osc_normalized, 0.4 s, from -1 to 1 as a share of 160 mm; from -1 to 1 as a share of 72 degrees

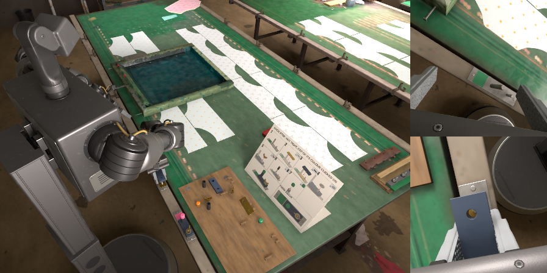R 335 15 799, -8 -28 -96, -95 30 0, 34. L 429 427 939, 50 -18 -85, 0 -98 21, 110. Base. Camera -140 -758 1960, 51 50 -70, 69 -72 -1

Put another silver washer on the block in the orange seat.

[0.000, 0.000, -0.003, 0.000, 0.000, 0.000, 0.11, 0.000, 0.000, 0.000, 0.000, 0.000, 0.000, -1.00, 0.000, 0.000, 0.000]
